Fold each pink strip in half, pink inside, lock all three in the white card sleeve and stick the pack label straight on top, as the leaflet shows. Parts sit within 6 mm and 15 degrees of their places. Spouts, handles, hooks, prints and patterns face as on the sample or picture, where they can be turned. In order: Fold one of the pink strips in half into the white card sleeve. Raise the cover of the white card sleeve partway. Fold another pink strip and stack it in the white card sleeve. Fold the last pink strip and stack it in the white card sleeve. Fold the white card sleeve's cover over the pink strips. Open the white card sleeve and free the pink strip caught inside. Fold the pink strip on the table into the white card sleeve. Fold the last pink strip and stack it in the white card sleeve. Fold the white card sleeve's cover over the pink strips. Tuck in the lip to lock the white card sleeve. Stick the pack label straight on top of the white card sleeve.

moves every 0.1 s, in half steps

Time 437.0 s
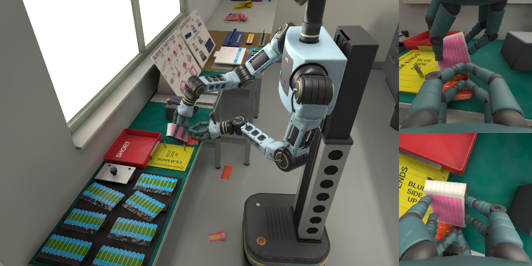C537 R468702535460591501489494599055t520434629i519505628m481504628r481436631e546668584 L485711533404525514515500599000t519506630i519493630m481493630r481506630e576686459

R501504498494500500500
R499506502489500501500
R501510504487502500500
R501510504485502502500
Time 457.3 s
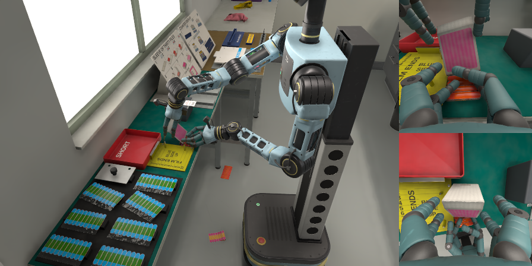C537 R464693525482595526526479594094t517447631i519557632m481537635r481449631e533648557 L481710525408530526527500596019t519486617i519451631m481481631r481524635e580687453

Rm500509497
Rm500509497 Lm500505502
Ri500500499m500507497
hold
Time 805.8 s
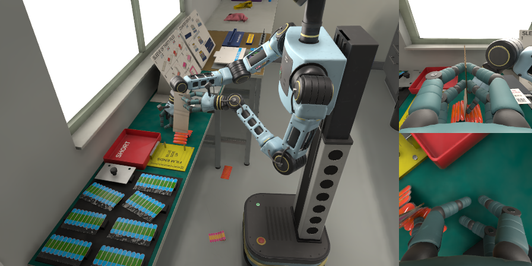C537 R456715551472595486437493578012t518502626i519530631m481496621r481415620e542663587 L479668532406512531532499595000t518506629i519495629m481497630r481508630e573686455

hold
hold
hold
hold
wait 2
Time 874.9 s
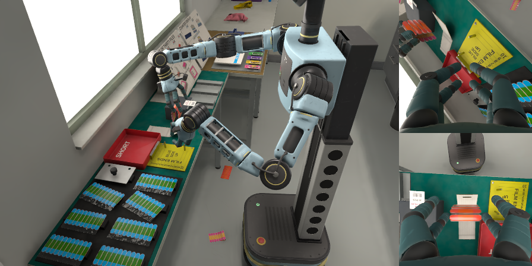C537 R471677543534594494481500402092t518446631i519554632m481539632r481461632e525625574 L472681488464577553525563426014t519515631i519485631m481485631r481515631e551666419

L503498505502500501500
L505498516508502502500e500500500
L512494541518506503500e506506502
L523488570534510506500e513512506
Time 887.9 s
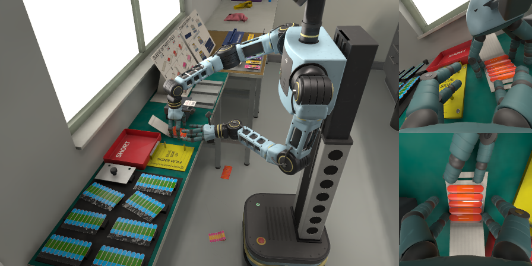C537 R467714543502600500480500402092t518446631i519554632m481539632r481461632e529642583 L478705522402516510516540590087t519588618i519485631m481485631r481565632e578686456

hold
hold
R502502499
hold
R501502498
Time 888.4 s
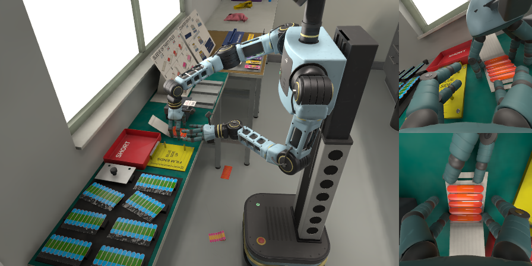C537 R467714543502600500480500402092t518446631i519554632m481539632r481461632e529642583 L478705522402516510516540590087t519588618i519485631m481485631r481565632e578686456

hold
hold
hold
hold
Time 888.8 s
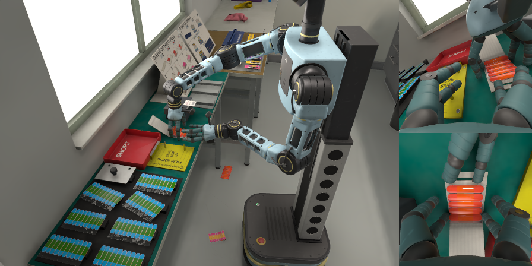C537 R467714543502600500480500402092t518446631i519554632m481539632r481461632e529642583 L478705522402516510516540590087t519588618i519485631m481485631r481565632e578686456

hold
hold
R501500498
hold
hold
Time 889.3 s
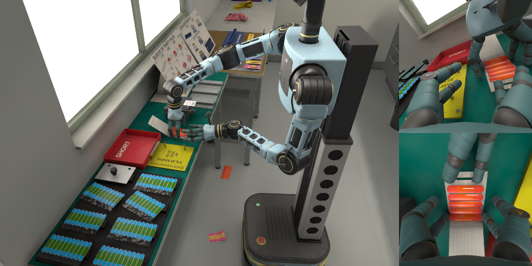C537 R467714542502600500480500402092t518446631i519554632m481539632r481461632e529642583 L478705522402516510516540590087t519588618i519485631m481485631r481565632e578686456

hold
hold
Rt500505500i500496499m500501499r500498499
hold
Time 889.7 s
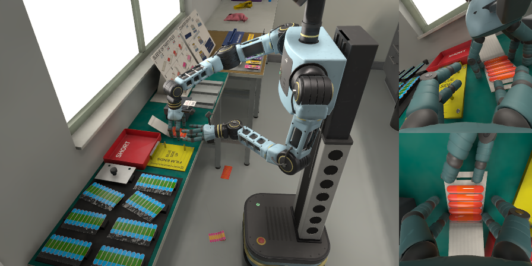C537 R467714542502600500480500402088t518448631i519552631m481539632r481460632e529642583 L478705522402516510516540590087t519588618i519485631m481485631r481565632e578686456

Rt500505500i500496500r500499499
Rt500501500i500499500m500499500r500501500
Rt500503500i500497500m500507500r500494500
hold
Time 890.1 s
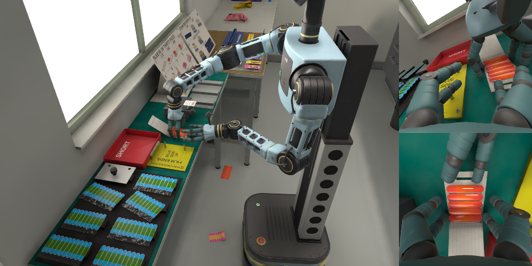C537 R467714542502600500480500402083t518451631i519550631m481540631r481459631e529642582 L478705522402516510516540590087t519588618i519485631m481485631r481565632e578686456

hold
hold
hold
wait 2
R502482501501500498500
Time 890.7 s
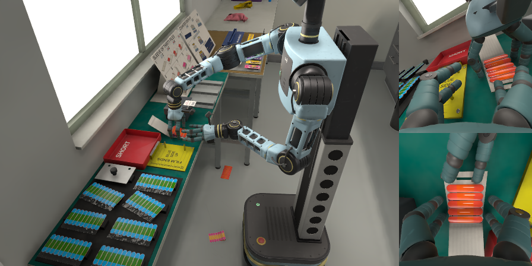C537 R467714542502600500480500402078t518453631i519547631m481546631r481454631e529642583 L478705522402516510516540590087t519588618i519485631m481485631r481565632e578686456

R502466501
R502446499499500496500
R504434499499500496500
R506422500500500494500
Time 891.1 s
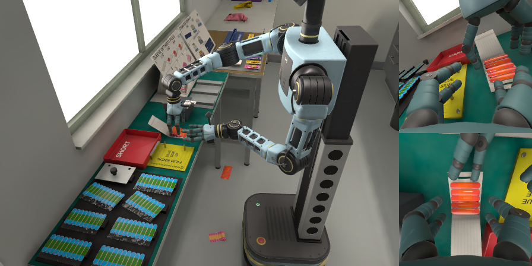C537 R467705542504600499480500402078t518453631i519547631m481546631r481454631e528639584 L478705522402516510516540590087t519588618i519485631m481485631r481565632e578686456

R508416500500500494500
R509426499
R507442498499500496500
R506466500499500498500
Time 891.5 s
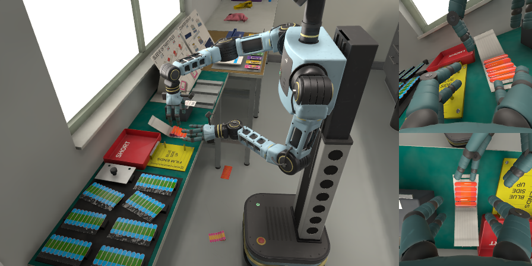C537 R468694542506600499480500402078t518453631i519547631m481546631r481454631e527635586 L478705522402516510516540590087t519588618i519485631m481485631r481565632e578686456

R504482499
hold
hold
hold
R500518500501500502500
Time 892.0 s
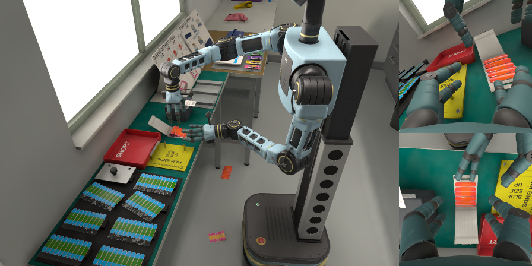C537 R468692542507600499480500402078t518453631i519547631m481546631r481454631e527634587 L478705522402516510516540590087t519588618i519485631m481485631r481565632e578686456

R498538501501500504500
R498564501501500509500
R496578501503500511500e507526496
R498576501
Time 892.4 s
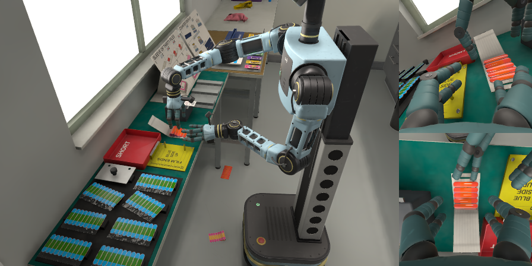C537 R468701543503600500480500402078t518453631i519547631m481546631r481454631e528637586 L478705522402516510516540590087t519588618i519485631m481485631r481565632e578686456

R498564499502500507500
R500550500
R502538499
R502524499499500502500
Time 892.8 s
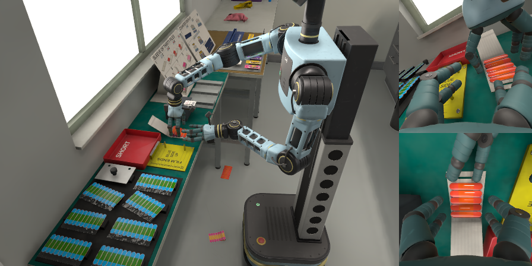C537 R467711543500600501480501402078t518453631i519547631m481546631r481454631e529641585 L478705522402516510516540590087t519588618i519485631m481485631r481565632e578687456

hold
hold
R502500501
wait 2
Rt500495500i500503500m500494500r500506500
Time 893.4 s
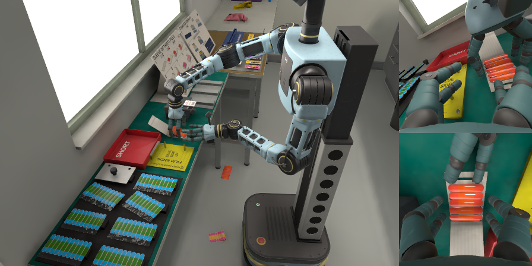C537 R467713543500600500480500402078t518453631i519547631m481546631r481454631e529642585 L478705522402516510516540590087t519588618i519485631m481485631r481565632e578687456

hold
Rt500495500
Rt500496500i500503500m500494500r500506500
Rm500494500r500506500
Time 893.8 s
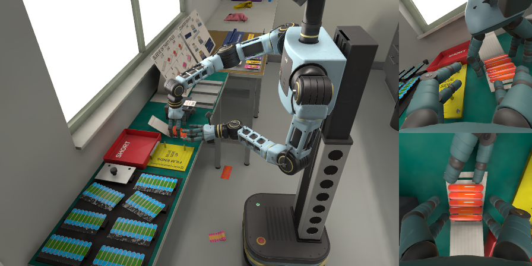C537 R467713543500600500480500402087t518447631i519551631m481540631r481460631e529642585 L478705522402516510516540590087t519588618i519485631m481485631r481565632e578687456

Ri500502500m500494500r500506500
Ri500502500m500494500r500506500
Ri500502500
hold
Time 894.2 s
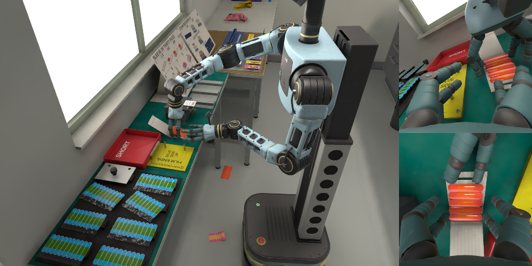C537 R467713543500600500480500402090t518446631i519553631m481539631r481461631e529642585 L478705522402516510516540590087t519588618i519485631m481485631r481565632e578687456

Ri500502500
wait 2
R496494501501500504500
R489490501501500509500
R482490503501500511500
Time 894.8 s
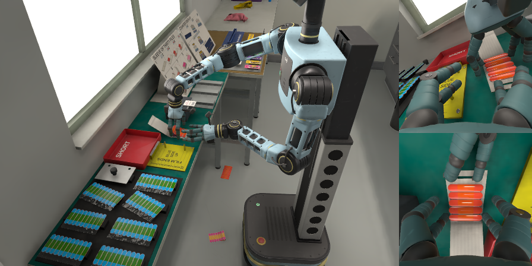C537 R467712543499600500480500402092t518446631i519554631m481539631r481461631e529641585 L478705522402516510516540590087t519588618i519485631m481485631r481565632e578687456

R480492504501500509500
R480496504501500509500
R480500504502500507500
R489504503501500502500
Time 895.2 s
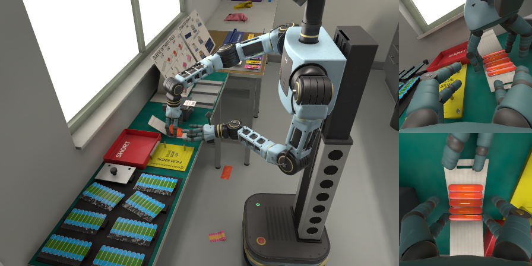C537 R463711543493600501480500402092t518446631i519554631m481539631r481461631e529641584 L478705522402516510516540590087t519588618i519485631m481485631r481565632e578687456

R498506501499500498500
R502504499499500496500
hold
hold
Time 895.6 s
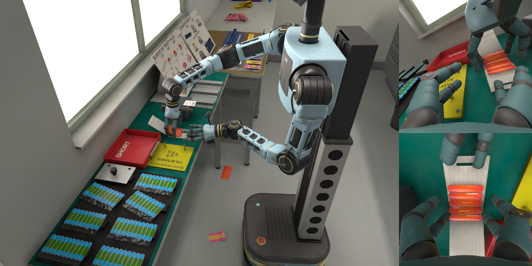C537 R462712544495600501480500402092t518446631i519554631m481539631r481461631e529641582 L478705522402516510516540590087t519588618i519485631m481485631r481565632e578687456

Lr500501500
hold
hold
hold
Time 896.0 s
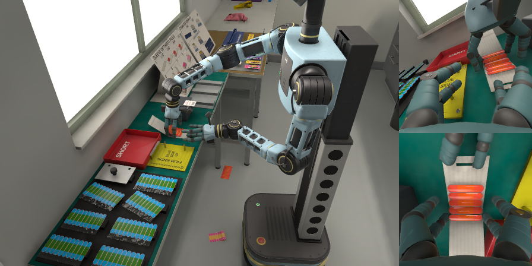C537 R462712544495600501480500402092t518446631i519554631m481539631r481461631e529641582 L478705522402516510516540590087t519588618i519485631m481485631r481565632e578687456

hold
R506502500501500498500
R509506499499500496500
R513508498498500493500
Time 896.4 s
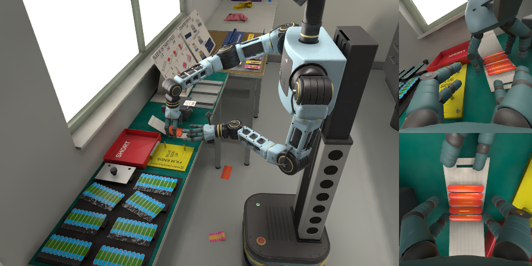C537 R463713544496600501480500402092t518446631i519554631m481539631r481461631e529641582 L478705522402516510516540590087t519588618i519485631m481485631r481565632e578687456

R514508496498500493500
R516506496498500493500
R518504497500500494500
R518502497
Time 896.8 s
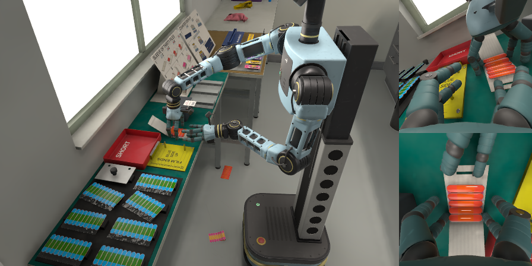C537 R465714543500600500480500402092t518446631i519554631m481539631r481462631e529642582 L478705522402516510516540590087t519588618i519485631m481485631r481565632e578687456

R518502497499500496500
hold
R509500499
hold
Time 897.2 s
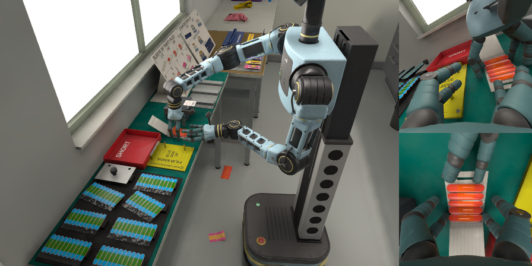C537 R467714543502600500480500402092t518446631i519554631m481538631r481462631e529642583 L478705522402516510516540590087t519588618i519485631m481485631r481565632e578687456

hold
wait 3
Li500498500
hold
Li500498500
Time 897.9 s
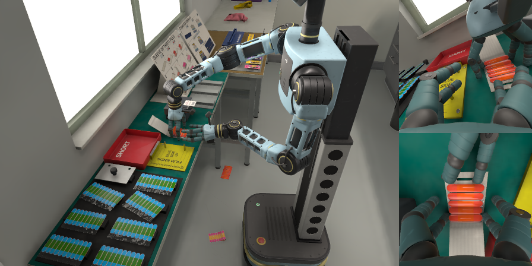C537 R467714543502600500480500402092t518446631i519554631m481538631r481462631e529642583 L478705522402516510516540590088t519588618i519484631m481485631r481565632e578687456

Li500497500
hold
Li500497500r500500499
Li500497500
Li500497500
Li500497500
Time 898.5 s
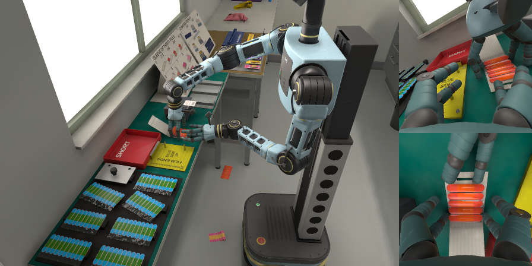C537 R467714543502600500480500402092t518446631i519554631m481538631r481462631e529642583 L478705522402516510516540590092t519588618i519480631m481485631r481565631e578687456

Li500497500
Li500497500r500500501
Li500496500
hold
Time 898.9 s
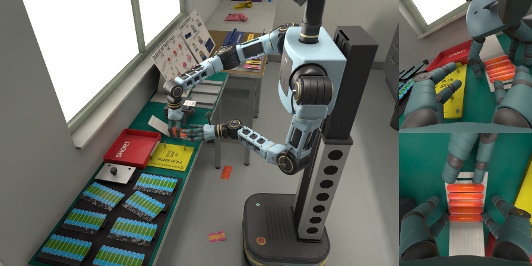C537 R467714543502600500480500402092t518446631i519554631m481538631r481462631e529642583 L478705522402516510516540590096t519588618i519476631m481485631r481565632e578687456

Li500496500
Li500496500
R502492499499500498500 Li500496500
R504480499499500491500 Li500496500
R509468499497500482500 Li500496500
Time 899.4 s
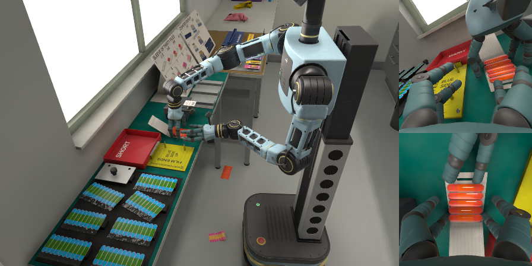C537 R467713543503600499480500402092t518446631i519554631m481538631r481462631e529642582 L478705522402516510516540590101t519588618i519471631m481485631r481565632e578687456

R515458498496500474500
R520452496493500467500
R527452494494500465500
R530458492493500467500
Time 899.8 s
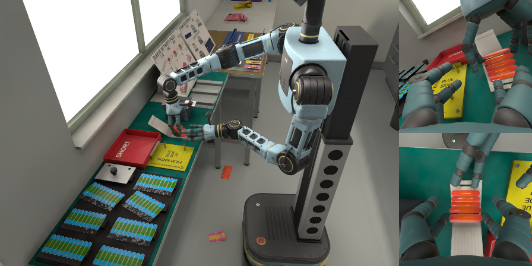C537 R470706542520598496480500402092t518446631i519554631m481538631r481462631e527638577 L478705522402516510516540590103t519588618i519469631m481485631r481565632e578687456

R529464494494500471500
R525474495496500480500
hold
hold
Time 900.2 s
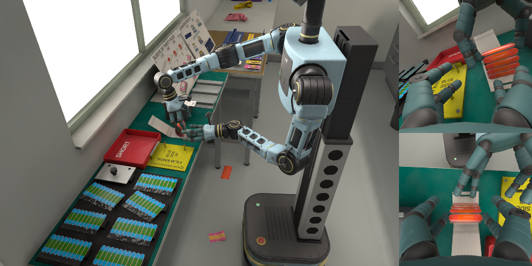C537 R474701541533594493480500402092t518446631i519554631m481538631r481462631e527636572 L478705522402516510516540590104t519588618i519469631m481485631r481565632e578687456

R504498501501500498500
hold
hold
hold
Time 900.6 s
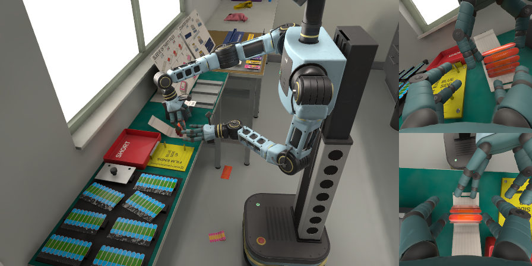C537 R474701541534594493480500402092t518446631i519554631m481538631r481462631e527636571 L478705522402516510516540590104t519588618i519469631m481485631r481565632e578687456

R504488499
R507476498
R511468497
R515468498
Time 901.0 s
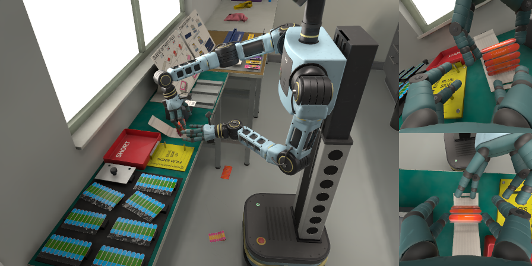C537 R475698541533594494480500402092t518446631i519554631m481538631r481462631e526636574 L478705522402516510516540590104t519588618i519469631m481485631r481565632e578687456

R521476498
R526486496e503502537
R529494494e504504535
R526500496
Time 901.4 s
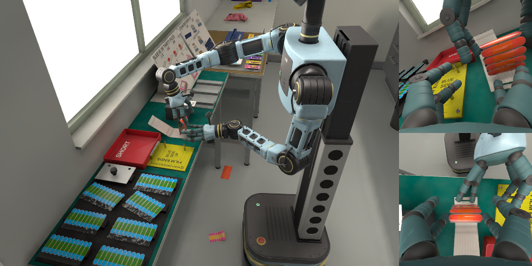C537 R478695540533594494480500402092t518446631i519554631m481538631r481462631e527636581 L478705522402516510516540590104t519588618i519469631m481485631r481565632e578687456

R520500498
hold
hold
hold
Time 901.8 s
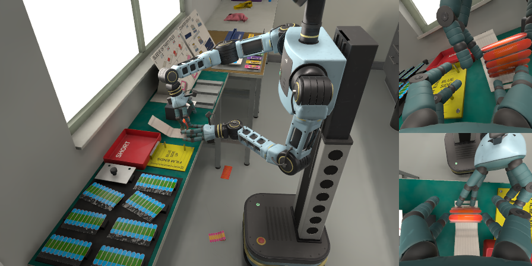C537 R481696540533594493480500402092t518446631i519554631m481538631r481462631e527637583 L478705522402516510516540590104t519588618i519469631m481485631r481565632e578687456

hold
R511500497
R520500496
R525500495
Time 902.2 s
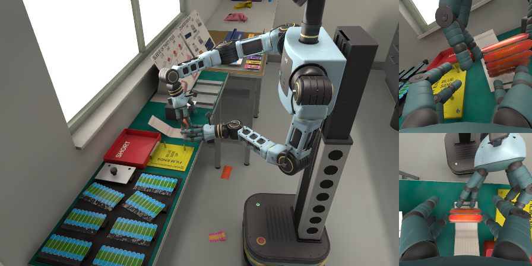C537 R481696540533594493480500402092t518446631i519554631m481538631r481462631e528637584 L478705522402516510516540590104t519588618i519469631m481485631r481565632e578687456

R525500495
R518504497
R509508499
R498510501
